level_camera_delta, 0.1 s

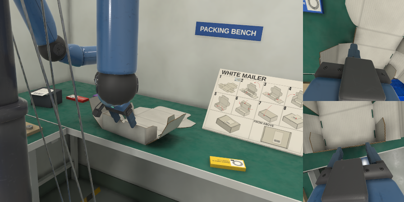R -81 421 1020, 29 86 42, 83 0 -56, 72. L -94 397 1247, 11 98 16, 83 0 -56, 0. Base. Camera 502, 2 31 95, 100 -6 0

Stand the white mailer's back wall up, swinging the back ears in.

R501506502499499502499 L530506542501500499501 B500500500
